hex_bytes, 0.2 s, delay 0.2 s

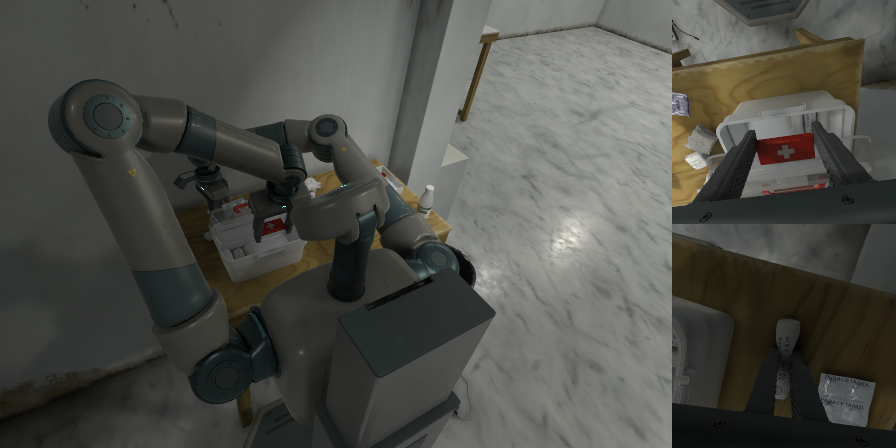R -275 883 918, 11 98 -14, -60 17 78, 14. L -95 720 752, -15 95 27, -87 0 -49, 70. Base. Camera 903, 6 67 74, 100 -9 0

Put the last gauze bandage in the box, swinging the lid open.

7417B06BA7F17DD792E50800800800800800800759800800800
